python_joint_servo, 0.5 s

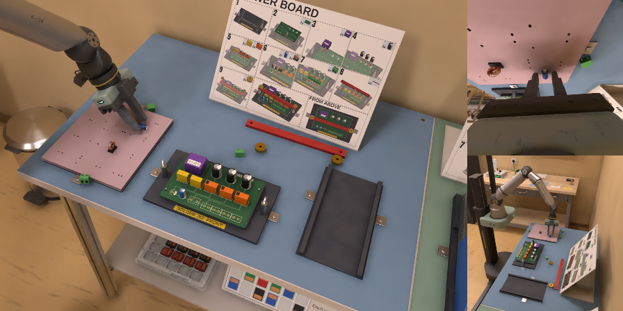R joints -16 43 -27 99 -19 39 95, 588 -144 22, 4 -50 -87, 99 11 -1, 26. Torso joints 504. Base. Camera -4 -616 760, 61 22 -76, 40 -91 6
arm.servo_j([-0.277, 0.745, -0.464, 1.720, -0.337, 0.679, 1.654])
arm.gripper.move(0.026)
torso.move(0.504)
base.move(0.000, 0.000, 0.000)

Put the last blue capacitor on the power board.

arm.servo_j([-0.276, 0.752, -0.464, 1.720, -0.336, 0.674, 1.657])
arm.gripper.move(0.000)
